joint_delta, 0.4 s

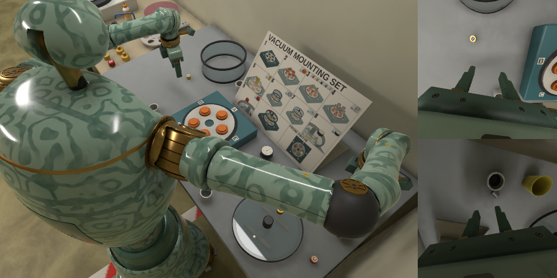R joints 44 104 -61 90 -96 77 59, 312 -626 78, 1 5 -100, -100 8 0, 34. L joints 82 18 -71 85 116 -126 62, 532 76 116, 1 -1 -100, -69 -72 0, 54. Torso joints 296. Base. Camera -178 -450 842, 51 29 -81, 43 -90 -6

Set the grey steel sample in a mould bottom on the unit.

R517524454536490467352500 L499500500499499501499500 B500500500
